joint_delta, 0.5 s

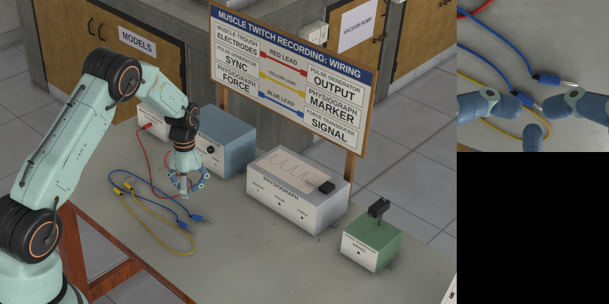R joints -12 41 92 -9 44 99, 509 92 88, -5 -10 -99, 17 -98 9, 20, tips 0 -19 132, 15 9 132, -16 9 132. Torso joints 289. Base. Camera -454 -1027 1308, 57 57 -59, 71 -71 1

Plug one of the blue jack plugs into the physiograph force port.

R499509508489478438502t500500500i501501501m499501501
